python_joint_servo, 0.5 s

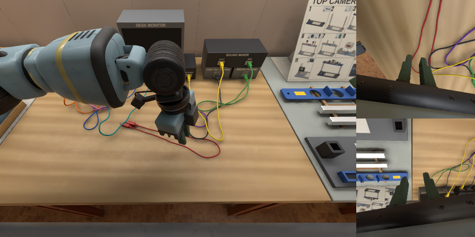R joints 150 76 -93 113 100 -96 24, 463 -388 233, 25 7 -97, -26 97 0, 32. L joints 122 19 -90 107 95 -80 -25, 421 -16 72, -8 -18 -98, 92 -40 0, 17. Torso joints 341. Base. Head 0 53. Camera 210 0 433, 60 0 -80, 0 -100 0
right.servo_j([2.615, 1.318, -1.624, 1.980, 1.751, -1.670, 0.422])
right.gripper.move(0.032)
left.servo_j([2.129, 0.324, -1.567, 1.873, 1.660, -1.391, -0.438])
left.gripper.move(0.017)
torso.move(0.341)
base.move(0.000, 0.000, 0.000)
head.move(0.001, 0.924)

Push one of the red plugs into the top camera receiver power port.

left.servo_j([2.067, 0.318, -1.606, 1.849, 1.590, -1.351, -0.455])
head.move(0.001, 0.922)
